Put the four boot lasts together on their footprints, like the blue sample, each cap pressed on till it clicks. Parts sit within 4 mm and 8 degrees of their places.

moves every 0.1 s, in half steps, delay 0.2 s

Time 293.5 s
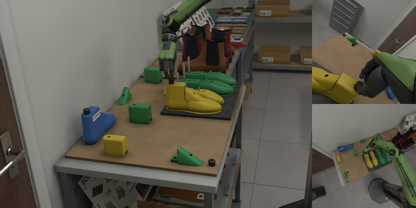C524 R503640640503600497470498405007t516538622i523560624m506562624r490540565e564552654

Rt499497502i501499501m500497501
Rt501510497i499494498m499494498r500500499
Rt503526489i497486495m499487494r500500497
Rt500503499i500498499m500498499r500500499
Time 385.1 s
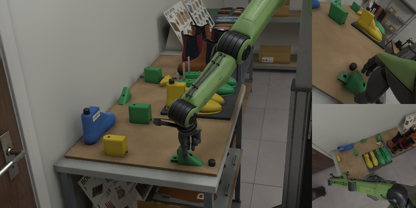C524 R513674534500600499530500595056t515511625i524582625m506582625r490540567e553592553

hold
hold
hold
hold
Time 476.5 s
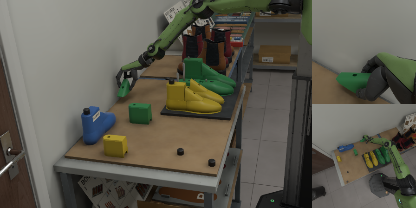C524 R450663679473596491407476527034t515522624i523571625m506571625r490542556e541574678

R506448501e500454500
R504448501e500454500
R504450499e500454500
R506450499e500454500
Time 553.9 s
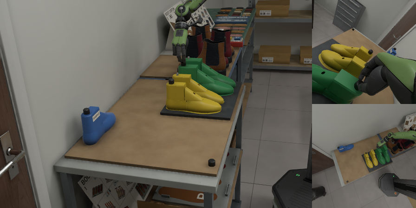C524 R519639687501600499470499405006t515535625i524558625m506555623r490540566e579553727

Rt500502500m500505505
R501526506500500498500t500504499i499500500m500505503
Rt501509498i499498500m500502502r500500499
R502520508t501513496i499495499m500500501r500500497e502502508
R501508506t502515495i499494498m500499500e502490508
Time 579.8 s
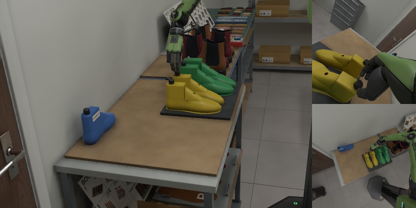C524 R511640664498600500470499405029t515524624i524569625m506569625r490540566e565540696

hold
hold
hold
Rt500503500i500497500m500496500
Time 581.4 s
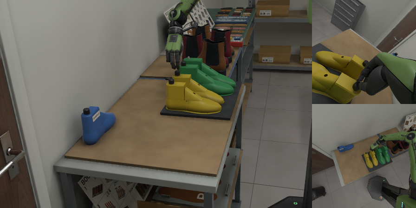C524 R511639664500600500470500405000t516543622i523554624m506553623r490540564e564539696

Ri500501500
hold
hold
R502510500e500510500
R502524500e500524500
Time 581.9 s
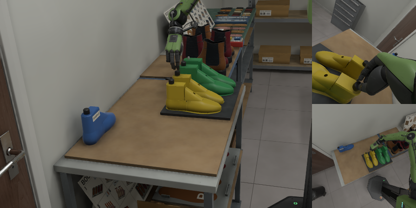C524 R511639664500600500470500405006t514536624i523557625m506557626r490540566e564539696

R500534500e500536500
R498532500e500534500
R501528504t501501500e500524502
Rm500504503
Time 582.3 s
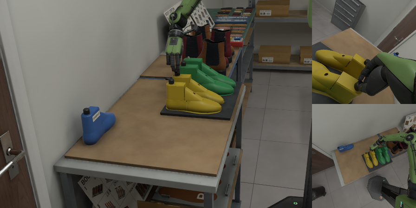C524 R511642663499600500470500404006t515535624i523557625m506555623r490540566e564544695

Rt501502500
Rm500506504
Ri500499499m500504502
Rt500507498i500496499m500501501r500500498
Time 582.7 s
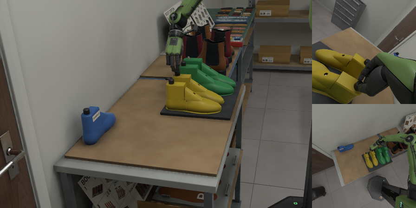C524 R510642663499600501471501404006t515535624i523557625m506554623r490540566e563544694

R503520506r500500497
R503506506r500500497e508492511
R503494506r500500497e508482511
R503488504r500501498e508482509
R504488499
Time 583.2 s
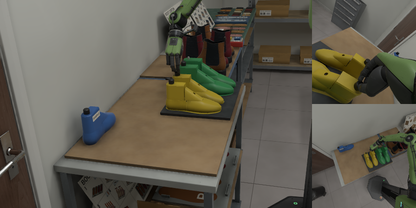C524 R510642663500600501470501405003t516536624i524554625m506555623r490540563e564542695

Rt499496502i500504501m500502502r500500504
R504498501m500502501
R500500502
Rt500499500
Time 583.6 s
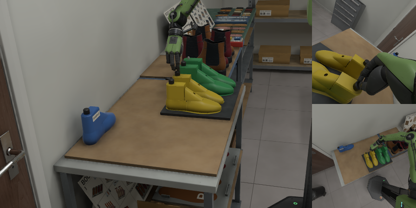C524 R511641663500600500470500405002t515538624i524555625m506556625r490541564e564541696

Rt501496500i500505500m500505500
R502498498t501488500i500512500m500512500
Rt500489500
hold
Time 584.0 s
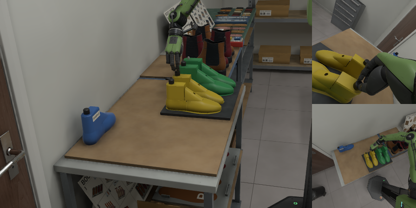C524 R510641664500600500470500405011t515534624i524560625m506560625r490541566e564541696

hold
hold
hold
hold
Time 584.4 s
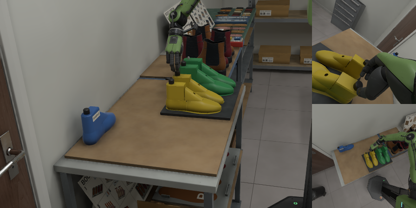C524 R511641663500600500470500405029t515525624i524569626m506569625r490541566e564541696

hold
R500510500e500510500
R500522500e500524500
R500530500e500530500
R500520500e500522500
Re500510500
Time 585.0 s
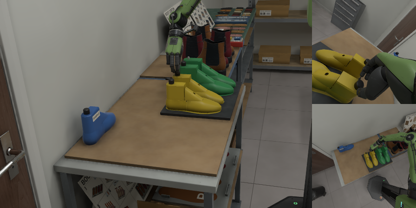C524 R511644664500600500470500405029t515525624i524569626m506569625r490541566e564545696

hold
hold
hold
hold
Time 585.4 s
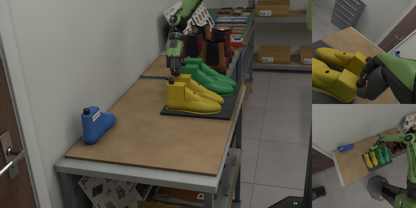C524 R511645664500600500470500405029t515525624i524569626m506569625r490541566e564546696

Rt500506500i500494500m500496500
hold
Ri500494500m500495500
Rt500499500i500496500m500495500
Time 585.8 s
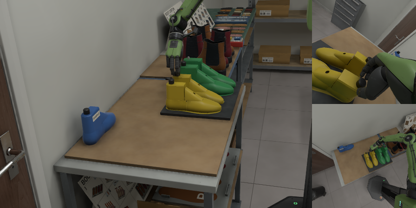C524 R511646664500600500470500405024t515527624i524566626m506567625r490541566e564546696

R500500498t500502499i500499499m500501500
Rt501504499i500498499m500501500r500500499
Rt501505499r500500498
Rm500499500
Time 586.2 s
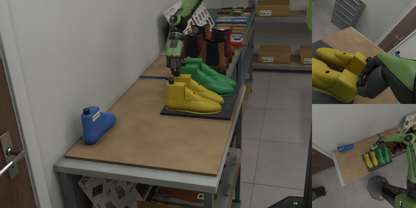C524 R511646663500600500470500405020t515528624i524562625m506564625r490541566e564546696

Rr500500498
hold
hold
hold
hold
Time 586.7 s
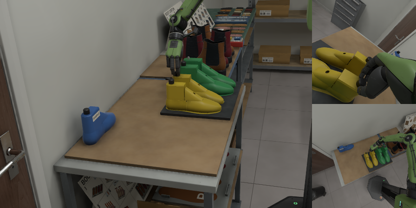C524 R511646664500600500470500405019t515529624i524563625m506563625r490541563e564546696

R500496498
R500490498e500492500
hold
R502494498
R502498500
hold
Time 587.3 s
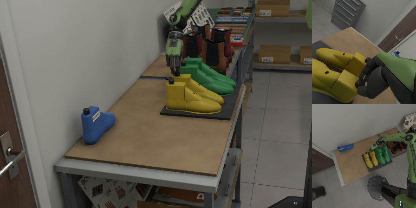C524 R511644664500600500470500405020t515528624i524563625m506563625r490541563e564544696

hold
Rt500503500
Rt500501500i500499500
Rt500499500i500501500m500501500
Rt500498500i500502500m500503500
Rt500497500i500504500m500504500
Rt500496500i500504500m500504500
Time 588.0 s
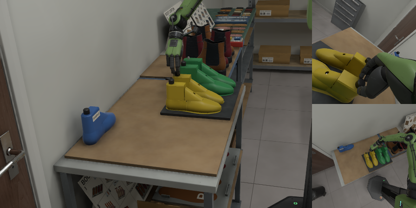C524 R511644664500600500470500405022t515527625i524564625m506565625r490541563e564545696

Rt500498500i500504500m500503500r500500501
Rr500500502
Rr500500503
hold
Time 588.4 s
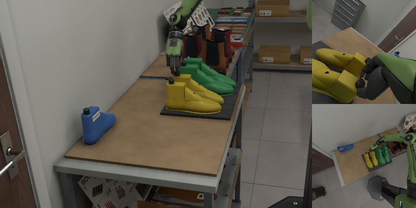C524 R510644663500600500470500405029t515524625i524569625m506569625r490541564e564544696

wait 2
R502494500e500494500
R502482500e500482500
R502468500e500468500
R502462500e500464500
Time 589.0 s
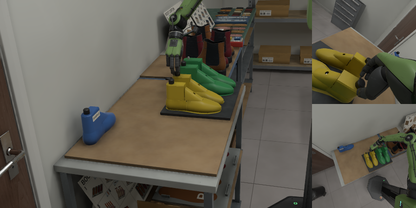C524 R510643664500600500470500405030t515524625i524569625m506569625r490541566e564543696

R502468500e500470500
R502484500
hold
hold
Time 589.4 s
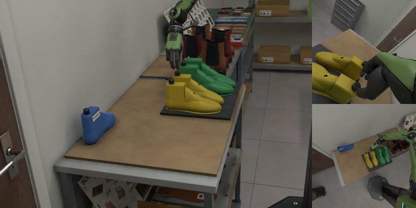C524 R511637663500600500470500405030t515524625i524569625m506569625r490541566e564537696

hold
R500498498
B501500501
B508500511
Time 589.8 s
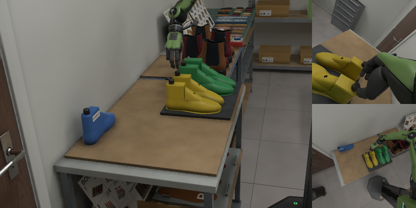C524 R511637664500600500470500405030t515524625i524569625m506569625r490541566e564537696

B521501528
B534501545
R489504488 B539502551
B536501547
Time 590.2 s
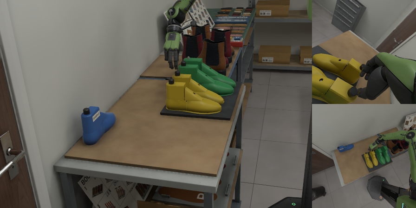C524 R505636654499600499475499403030t515524625i524569625m506569625r490541566e552537684

R501498496 B525501533
B510500516
R513492514 B500500515
B498500529
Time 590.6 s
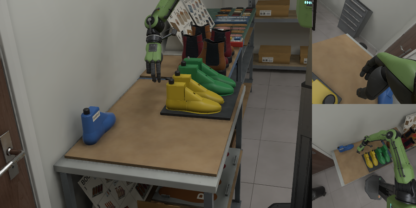C524 R488637623500600501487501401030t515524625i524569625m506569625r490541566e536537665

B500500548
B500500557
B500500554
B500500542
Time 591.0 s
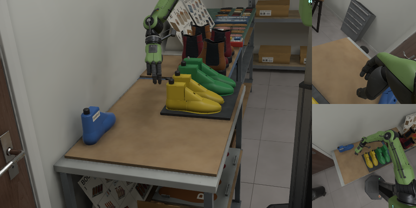C524 R488636611499600499496499400030t515524625i524569625m506569625r490541566e530537653

R507496507 B500500522
hold
R499500506
hold
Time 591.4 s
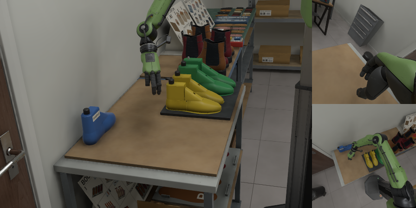C524 R488636593500600500507500400030t515524625i524569625m506569625r490541566e526537642

hold
hold
hold
hold
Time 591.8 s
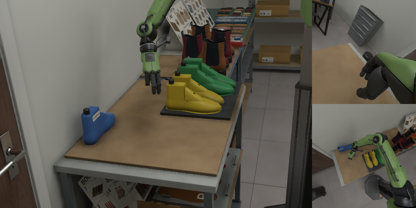C524 R488637594500600500507500400030t515524625i524569625m506569625r490541566e527537643

hold
hold
hold
R489504518502510500500t500499500i500501500m500501500
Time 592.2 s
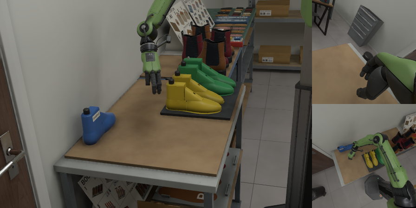C524 R488637594500600500507500400030t515524625i524569625m506569625r490541566e527537643

R477510537502522498500
R468516555502530498500
R465518562502534498500
R464518568504536497500
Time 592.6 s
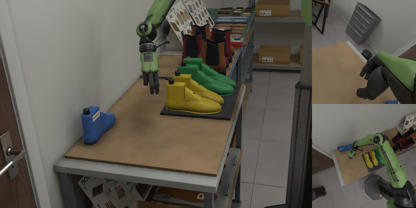C524 R485638599501600501497501400031t514524625i524570626m506570625r490541566e528539646

R466516568504536497500
R471516571504536497500
R473516572502536498500
R476518576502536498500
